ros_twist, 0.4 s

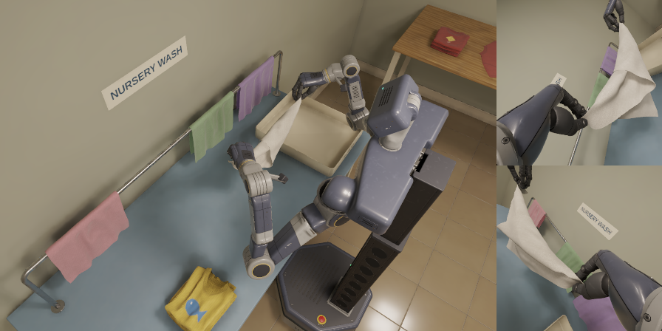R 451 -200 1223, 32 27 -91, 69 59 42, 0, tips 12 36 126, 23 46 124, 8 50 126, -10 43 56, -22 41 51. L 439 233 1262, 54 -12 -83, -51 74 -44, 0, tips 15 -35 125, 24 -49 125, 8 -49 126, -10 -43 56, -22 -42 51. Base. Camera -19 852 2218, 34 -51 -79, -81 -58 3

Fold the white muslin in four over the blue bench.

right_twist: {linear: {x: 0.013, y: 0.000, z: -0.017}, angular: {x: -0.02, y: 0.00, z: 0.02}}
right_gripper: {position: 0.000}
right_thumb: {thumb_x: 0.000, thumb_y: 0.000, thumb_z: 0.000}
right_index: {index_x: 0.000, index_y: 0.000, index_z: 0.000}
right_middle: {middle_x: 0.000, middle_y: 0.000, middle_z: 0.000}
right_ring: {ring_x: 0.000, ring_y: 0.000, ring_z: 0.000}
right_little: {little_x: 0.000, little_y: 0.000, little_z: 0.000}
left_twist: {linear: {x: -0.001, y: -0.013, z: -0.003}, angular: {x: -0.01, y: -0.01, z: 0.01}}
left_gripper: {position: 0.000}
left_thumb: {thumb_x: 0.000, thumb_y: 0.000, thumb_z: 0.000}
left_index: {index_x: 0.000, index_y: 0.000, index_z: 0.000}
left_middle: {middle_x: 0.000, middle_y: 0.000, middle_z: 0.000}
left_ring: {ring_x: 0.000, ring_y: 0.000, ring_z: 0.000}
left_little: {little_x: 0.000, little_y: 0.000, little_z: 0.000}
cmd_vel: {linear: {x: 0.000, y: 0.000}, angular: {z: 0.000}}
